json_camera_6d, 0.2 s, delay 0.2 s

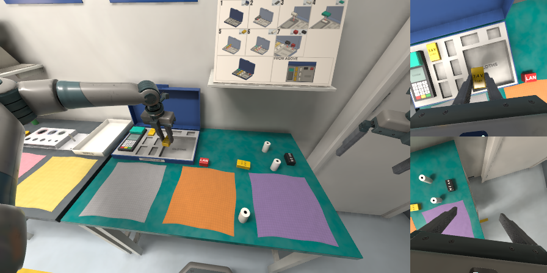R 513 74 438, 9 66 75, 86 33 -40, 128. L -187 14 686, 5 64 76, 98 12 -16, 35. Base. Head 6 40. Camera 549, 0 -76 -65
{"right": {"position": [0.513, 0.074, 0.438], "rotation": [0.509, -0.674, 0.536, 0.856, 0.331, -0.396], "gripper": 0.128}, "left": {"position": [-0.187, 0.014, 0.686], "rotation": [0.196, -0.755, 0.625, 0.979, 0.121, -0.162], "gripper": 0.035}, "base": [0.000, 0.000, 0.000], "head": [0.106, 0.699]}

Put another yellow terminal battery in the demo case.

{"right": {"position": [0.513, 0.074, 0.438], "rotation": [0.509, -0.674, 0.536, 0.856, 0.331, -0.397], "gripper": 0.128}, "left": {"position": [-0.265, -0.005, 0.715], "rotation": [0.123, -0.767, 0.629, 0.992, 0.075, -0.103], "gripper": 0.025}, "base": [0.000, 0.000, 0.000], "head": [0.105, 0.697]}
